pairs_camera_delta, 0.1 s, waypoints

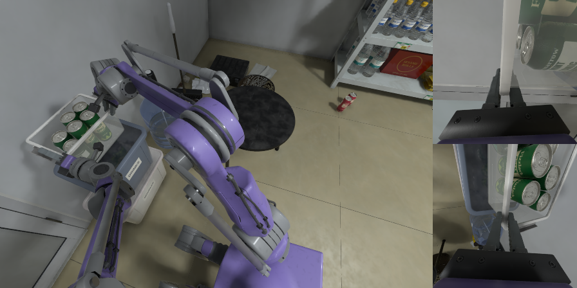R -412 -129 729, -46 30 84, -81 -53 -25, 13. L -564 28 625, -93 -31 20, 6 41 91, 12. Camera 1270, 0 -53 -85

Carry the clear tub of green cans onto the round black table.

R: position x=+2 y=-1 z=-5 rotation rx=+0.1 ry=-0.6 rz=+0.2 grip=-13 | L: position x=+0 y=-1 z=-2 rotation rx=+0.6 ry=-1.7 rz=+1.1 grip=-12
